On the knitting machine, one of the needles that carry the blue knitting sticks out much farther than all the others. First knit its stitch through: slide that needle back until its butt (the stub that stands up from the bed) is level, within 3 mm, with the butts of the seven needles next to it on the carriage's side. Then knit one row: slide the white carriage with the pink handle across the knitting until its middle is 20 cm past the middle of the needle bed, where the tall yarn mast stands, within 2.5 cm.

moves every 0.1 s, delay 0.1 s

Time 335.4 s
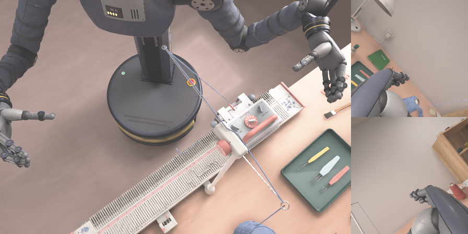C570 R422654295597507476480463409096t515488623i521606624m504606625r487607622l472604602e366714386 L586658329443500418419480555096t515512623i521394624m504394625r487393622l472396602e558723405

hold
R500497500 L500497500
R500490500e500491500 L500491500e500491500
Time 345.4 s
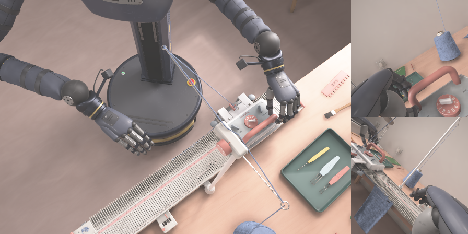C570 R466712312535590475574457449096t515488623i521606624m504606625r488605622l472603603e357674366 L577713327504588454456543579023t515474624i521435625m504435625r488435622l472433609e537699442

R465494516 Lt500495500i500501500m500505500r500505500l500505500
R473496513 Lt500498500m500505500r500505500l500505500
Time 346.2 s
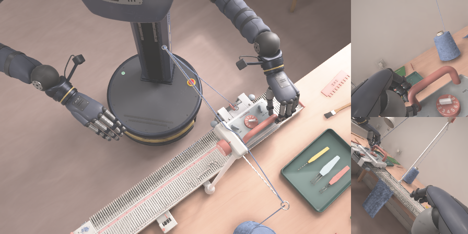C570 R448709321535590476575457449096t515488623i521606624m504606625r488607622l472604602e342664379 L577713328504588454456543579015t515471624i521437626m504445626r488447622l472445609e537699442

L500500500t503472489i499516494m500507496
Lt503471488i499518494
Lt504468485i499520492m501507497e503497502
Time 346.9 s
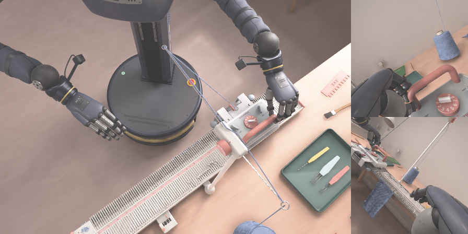C570 R448709321535590476575457449096t515488623i521606624m504606625r488607622l472604602e342664379 L576713327504589454456543579008t516465623i524437626m504448623r488446622l472444609e538698443

L470498476m500502499e502509485
L465498473e504510482
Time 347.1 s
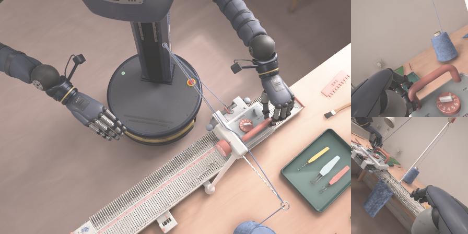C570 R449709321535590476575457449096t515488623i521606624m504606625r488607622l472604602e342664379 L571714324504589455456542579005t518465623i527437626m505453621r488446622l472444609e539700441

L464498471e508510479
L463498471e510510476
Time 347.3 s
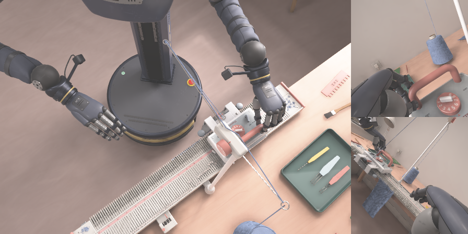C570 R448709321535590476575457449096t515488623i521606624m504606625r488607622l472604602e342664379 L564714319504589455455542579005t518465623i527437626m504453621r488446622l472444609e539702437

L463498471e512509473
L463498470e510510470
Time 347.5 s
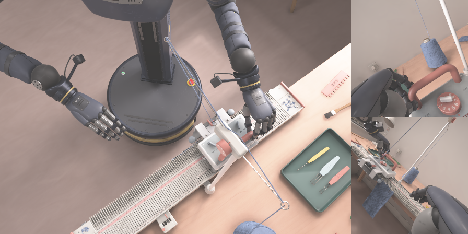C570 R448709321535590476575457449096t515488623i521606624m504606625r488607622l472604602e342664379 L556714313504589455455542579005t518465623i527437626m504454621r488446622l472444609e541704431

L462498470e508510466
L462498469e499512464
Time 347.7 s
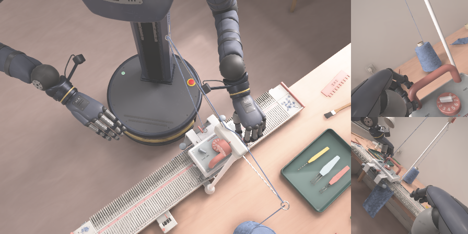C570 R448709321535590476575457449096t515488623i521606624m504606625r488607622l472604602e342664379 L548713308504589455455542579005t518465623i527437626m504454621r488446622l472444609e543707425

L462498469t503467483i493525489e497511462
L461499468e494510462
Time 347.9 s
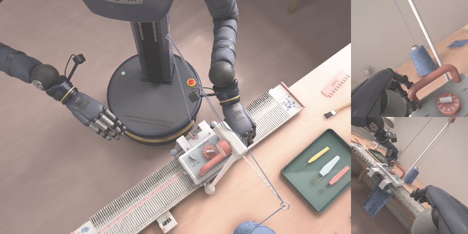C570 R449709321535590476575457449096t515488623i521606624m504606625r488607622l472604602e342664379 L541713302504589455455542579005t518466623i527437626m504454621r488446622l472444609e542709417

L460499467e495507460
L459499467e492506460
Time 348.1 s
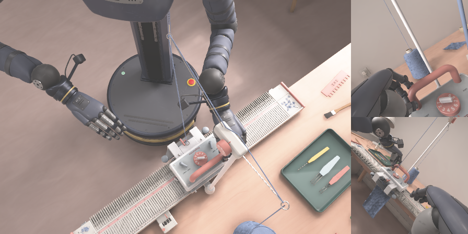C570 R449709322535590476575457449096t515488623i521606624m504606625r488607622l472604602e342664379 L533713297504589455455542579005t517466623i527438625m504454620r488446622l472444609e541711410

L459498467e494503458
L461499467e491502459
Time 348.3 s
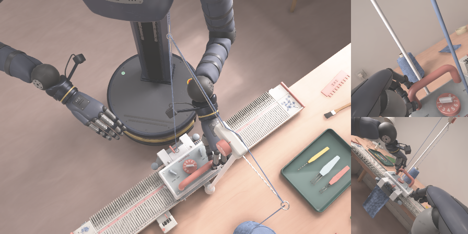C570 R449709321535590476575457449096t515488623i521606624m504606625r488607622l472604602e342664379 L525713291504589455455542579005t517466623i527438625m504454620r488446622l472444609e539713401

L462499469e492499459
L464498470e490498461
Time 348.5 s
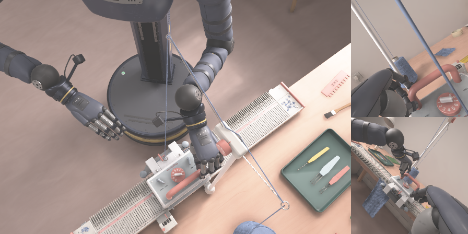C570 R448709321535590476575457449096t515488623i521606624m504606625r488607622l472604602e342664379 L516713284504589455456542579005t518466623i527438625m504454620r488446622l472444609e537713392

L465498470e491495461
L468498473t504466483m500499500e492493464
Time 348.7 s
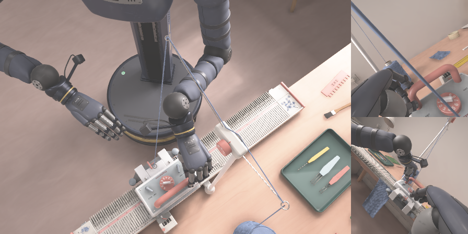C570 R448709321535590476575457449096t515488623i521606624m504606625r488607622l472604602e342664379 L508713278504589455456542579005t518466623i527438625m504454620r488446622l472444609e534713384

L473498476e495492467
L477498479e498491471
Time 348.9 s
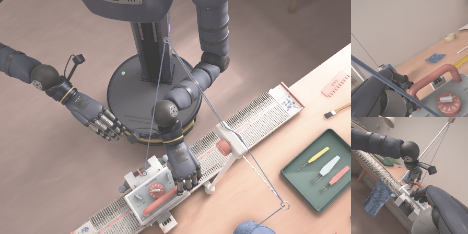C570 R448709321535590476575457449096t515488623i521606624m504606625r488607622l472604602e342664379 L500713273504589455456542579005t519466623i527438625m504454620r488446622l472444609e532711376

L481498482e500491475
L486498486i492525488e501493481
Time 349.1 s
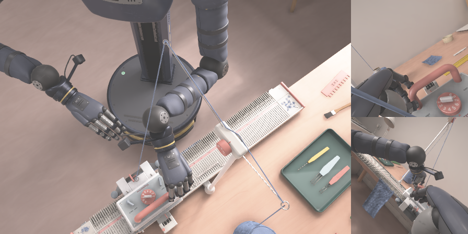C570 R448709321535590476575457449096t515488623i521606624m504606625r488607622l472604602e342664379 L495713269504589455456542579005t519466623i528438626m504453620r488446622l472444609e531710370

L492498490e501495487
L497498494e502497493
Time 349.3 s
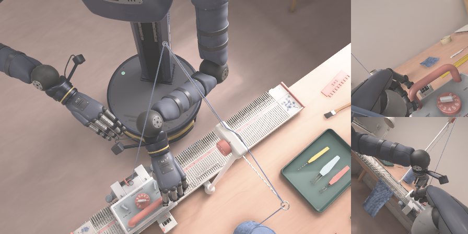C570 R448709321535590476575457449096t515488623i521606624m504606625r488607622l472604602e342664379 L491713267504589455456542579005t519466623i527438626m504453620r488446622l472444609e530708365

hold
hold
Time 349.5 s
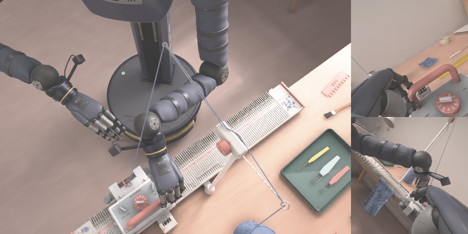C570 R448709321535590476575457449096t515488623i521606624m504606625r488607622l472604602e342664379 L490713266504589455456542579005t518466623i525438626m504453620r488446622l472444609e530708364

hold
hold
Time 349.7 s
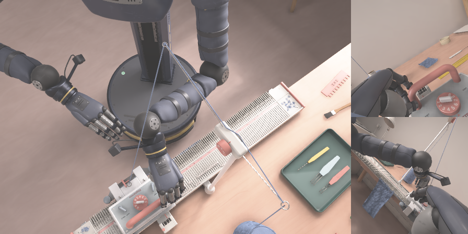C570 R448709321535590476575457449096t515488623i521606624m504606625r488607622l472604602e342664379 L490713266504589455456542579005t518466623i525438626m504453620r488446622l472444609e530708364

hold
hold
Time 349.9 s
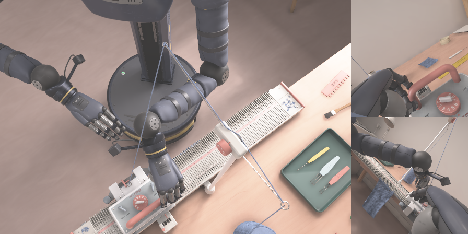C570 R448709321535590476575457449096t515488623i521606624m504606625r488607622l472604602e342664379 L490713266504589455456542580005t518466623i525438626m504453620r488446622l472444609e530708364

Lt505466483i495526488m500501499
Lt503480493i496515495m500501500
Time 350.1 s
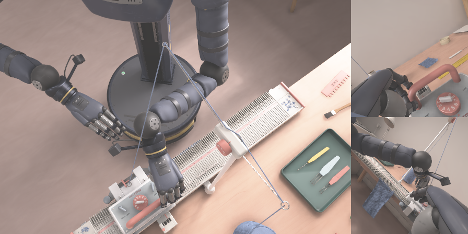C570 R448709321535590476575457449096t515488623i521606624m504606625r488607622l472604602e342664379 L490713266504589455456542580005t518466623i525438626m504453620r488446622l472444609e530708364

Lt500498500i501502500m500500501
L503498497t501502500i503499500m500498500r500498500l500498500
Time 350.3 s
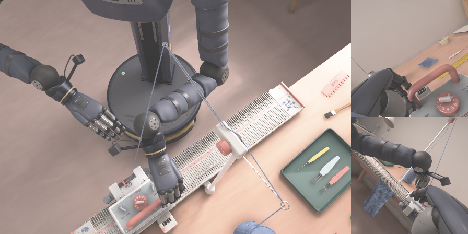C570 R448709321535590476575457449096t515488623i521606624m504606625r488607622l472604602e342664379 L490713266504589455457542580005t517466623i521437626m504453620r488446622l472444609e530708364

L502498497t501502499i502498499m500496500r500497500l500497500
L501498498t500502499i501496499m500495500r500495500l500495500
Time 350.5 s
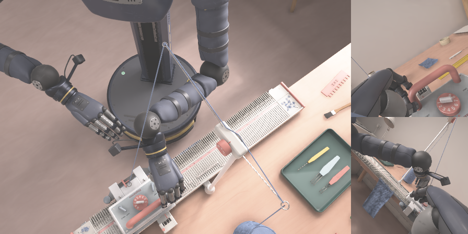C570 R448709321535590476575457449096t515488623i521606624m504606625r488607622l472604602e342664379 L490713266504589454457543579009t518469624i524437626m504454621r488446622l472444609e531708364

L501497500t500504500i501493500m500487502r500491500l500491500
L501492504t498513500i499486500m500479503r500480500l500484500
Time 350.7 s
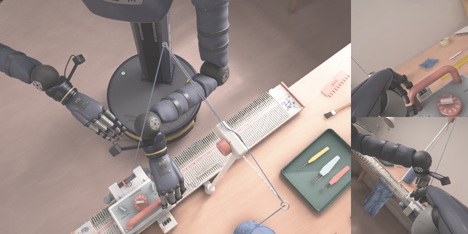C570 R448709321535590476575457449096t515488623i521606624m504606625r488607622l472604602e342664379 L490713265504589454457543579014t518471623i525435625m504450620r488443622l472442609e531708364

L500484510t498524500i498480500m500471504r500476500l500479501
L501475518t498526501i497476500m500472504r500473500l500475499
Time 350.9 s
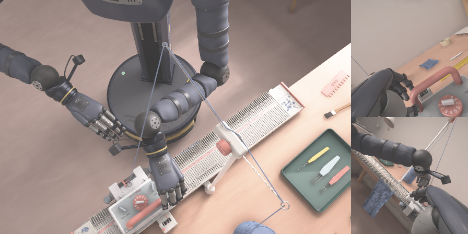C570 R448709321535590476575457449096t515488623i521606624m504606625r488607622l472604602e342664379 L491711266504588453457543579026t517475624i525429625m504440622r488435622l472434609e531708364

L503468527t499524501i497478501m500473503r500479501l499475495
L507466534t500520499i498481499m500474501r500475499l501481494
